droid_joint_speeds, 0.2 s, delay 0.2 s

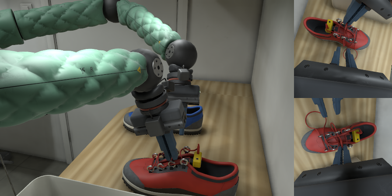R joints 101 38 -104 104 80 -72 -16, 837 -112 122, 31 2 -95, 95 -10 31, 4. L joints 102 31 -108 92 -59 52 -48, 844 -9 125, -1 -53 -85, -99 9 -4, 17. Torso joints 556. Base. Camera 863 -609 467, -15 91 -38, 99 15 -1

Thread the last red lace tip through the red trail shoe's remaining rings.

[-0.24, 0.12, 0.32, -0.35, 0.97, 0.23, -0.86, 1.00, 0.51, -0.38, -0.36, 0.16, -0.71, -0.03, 0.78, 0.87, -0.009, 0.000, 0.000, 0.00]
